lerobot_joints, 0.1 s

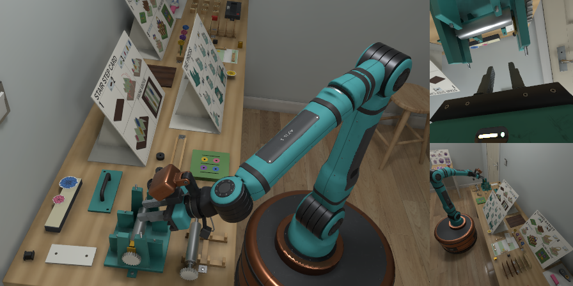R joints -23 -7 119 -76 45 97, 701 104 973, 81 -40 -42, 45 90 0, 31. Camera 801 752 1783, -28 -69 -66, -95 30 9
{"j1.pos": -22.9, "j2.pos": -7.1, "j3.pos": 119.4, "j4.pos": -76.3, "j5.pos": 44.9, "j6.pos": 97.4, "grip.pos": 28}

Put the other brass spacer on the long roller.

{"j1.pos": -20.0, "j2.pos": -11.8, "j3.pos": 123.1, "j4.pos": -73.5, "j5.pos": 47.3, "j6.pos": 95.6, "grip.pos": 28}
